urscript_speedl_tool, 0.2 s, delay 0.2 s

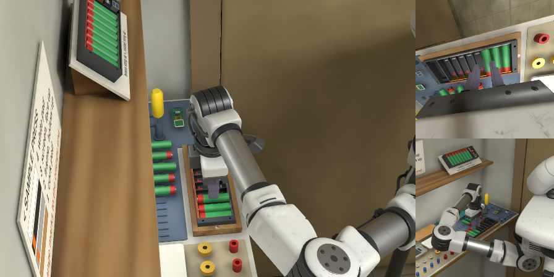R 9 971 900, 1 100 6, 11 6 -99, 24. Camera 1021, 0 68 73, 100 0 0

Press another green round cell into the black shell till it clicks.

speedl(in_tool([0.002, 0.002, 0.021, 0.03, -0.04, -0.04]), a=5)
rq_move(200)
